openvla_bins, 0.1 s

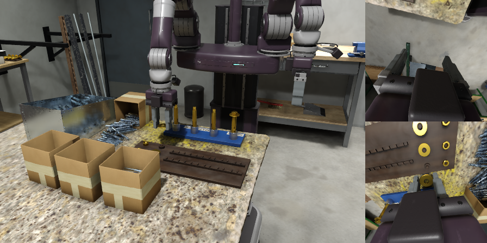R -68 11 1024, 1 93 38, -93 -13 34, 35. L 351 -78 917, 1 92 39, 37 -37 85, 94. Base. Camera 509, -2 -92 -39

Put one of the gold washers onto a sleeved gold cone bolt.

144 116 130 128 128 128 68 128 128 128 128 128 128 254 128 128 128
